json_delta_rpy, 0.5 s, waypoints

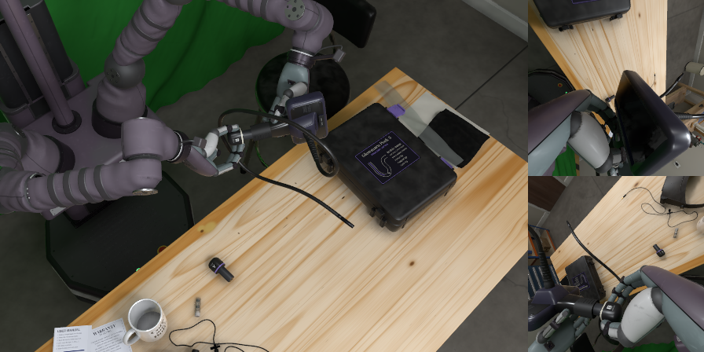R 580 175 408, -14 95 -28, 47 -18 -87, 26, tips 17 19 139, 23 62 141, 6 60 140, -9 36 58, -23 36 52. L 621 265 414, 32 -95 -3, -12 -8 99, 29, tips 12 -18 139, 19 -62 141, 4 -61 141, -12 -49 133, -27 -57 121. Camera 1139 -265 1428, -37 35 -86, 68 73 1

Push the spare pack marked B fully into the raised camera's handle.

{"right": {"position": {"x": 15.1, "y": 29.0, "z": -0.2}, "rotation": {"roll": 0.9, "pitch": -0.6, "yaw": -1.0}, "grip": 0.10, "thumb": {"thumb_x": 3.3, "thumb_y": 44.6, "thumb_z": -17.9}, "index": {"index_x": -3.3, "index_y": -24.6, "index_z": -10.3}, "middle": {"middle_x": -0.4, "middle_y": -21.5, "middle_z": -10.9}, "ring": {"ring_x": 0.0, "ring_y": 0.1, "ring_z": 0.0}, "little": {"little_x": 0.0, "little_y": 0.1, "little_z": 0.0}}, "left": {"position": {"x": -0.1, "y": -0.1, "z": 0.7}, "rotation": {"roll": 0.2, "pitch": -0.4, "yaw": 0.0}, "grip": 0.12, "thumb": {"thumb_x": 3.2, "thumb_y": -47.5, "thumb_z": -17.9}, "index": {"index_x": 0.5, "index_y": 30.9, "index_z": -15.2}, "middle": {"middle_x": 1.0, "middle_y": 19.0, "middle_z": -9.0}, "ring": {"ring_x": 0.0, "ring_y": -3.5, "ring_z": 2.2}}}
